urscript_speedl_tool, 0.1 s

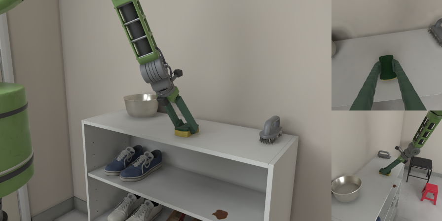R 83 334 1136, 38 77 52, 81 -1 -58, 42. Camera 1224, 0 23 97, 100 0 0

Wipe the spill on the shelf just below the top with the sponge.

speedl(in_tool([-0.020, 0.081, -0.009, 0.00, 0.00, 0.00]), a=5)
rq_move(185)
